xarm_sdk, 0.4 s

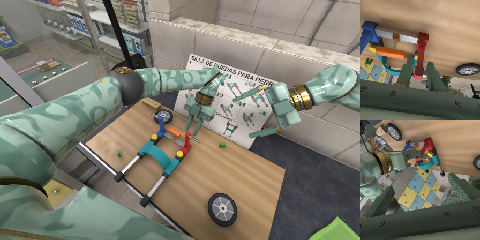R 482 -44 259, -24 75 -62, -44 -65 -62, 110. L 472 117 120, -51 13 -85, -27 -96 2, 28. Base. Head 22 50. Camera 134 29 600, 59 24 -77, 38 -93 0
right.set_servo_cartesian([481.8, -44.5, 258.6, -134.9, 29.0, -8.3])
right.set_gripper_position(846)
left.set_servo_cartesian([471.5, 116.6, 120.3, 178.9, 31.7, -16.2])
left.set_gripper_position(214)
base.move(0.0, 0.0, 0.0)
head.move(22.1, 50.2)

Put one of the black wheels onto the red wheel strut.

right.set_servo_cartesian([454.4, -48.1, 236.6, -129.2, 16.8, 5.9])
right.set_gripper_position(850)
left.set_servo_cartesian([500.0, 126.7, 154.9, 171.3, 22.6, -28.7])
base.move(-0.1, 0.0, 0.0)
head.move(21.9, 50.2)
